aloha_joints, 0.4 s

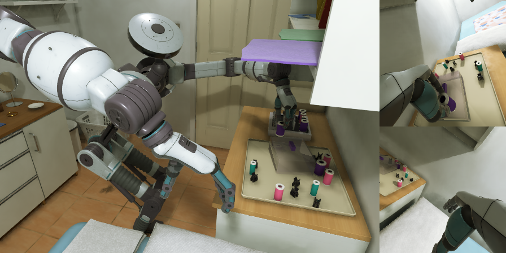R joints 66 138 -46 109 -36 39 153, 472 -684 290, 0 0 -100, 100 0 0, 119, tips 21 -14 152, 30 130 154, 6 130 155. L joints 124 40 -77 102 90 -65 1, 758 14 169, 0 0 -100, -48 88 0, 19, tips 21 -31 153, 23 -83 155, 9 -56 78. Torso joints 278. Base. Camera 551 -1133 701, -18 87 -45, 98 20 0
[2.167, 0.697, -1.340, 1.786, 1.578, -1.129, 0.015, 0.16, 0.021, -0.031, 0.153, 0.023, -0.083, 0.155, 0.009, -0.056, 0.078, 1.150, 2.411, -0.797, 1.902, -0.622, 0.686, 2.672, 1.00, 0.021, -0.014, 0.152, 0.030, 0.130, 0.154, 0.006, 0.130, 0.155, 0.278, 0.000, 0.000, 0.000]

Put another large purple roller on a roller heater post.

[2.146, 0.809, -1.306, 1.688, 1.684, -1.164, -0.209, 0.03, 0.022, -0.044, 0.150, 0.025, -0.069, 0.152, 0.009, -0.056, 0.078, 1.149, 2.412, -0.796, 1.901, -0.622, 0.687, 2.673, 1.00, 0.021, -0.014, 0.152, 0.030, 0.130, 0.154, 0.006, 0.130, 0.155, 0.277, 0.000, 0.000, 0.000]
